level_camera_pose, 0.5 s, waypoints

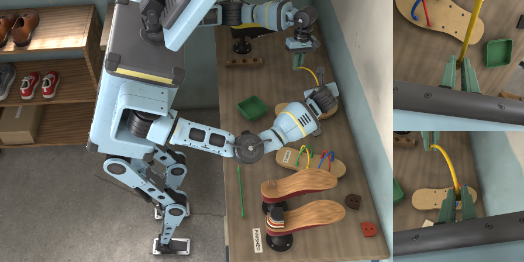R 378 1206 1215, 15 55 82, 94 -33 5, 10. L 325 1246 1381, -8 97 -24, -97 -13 -22, 11. Base. Camera 1440, -5 76 65, 100 7 0
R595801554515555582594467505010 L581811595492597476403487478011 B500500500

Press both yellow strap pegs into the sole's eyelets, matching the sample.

R594808553515553584594467504000 L581805596492597476404487477000
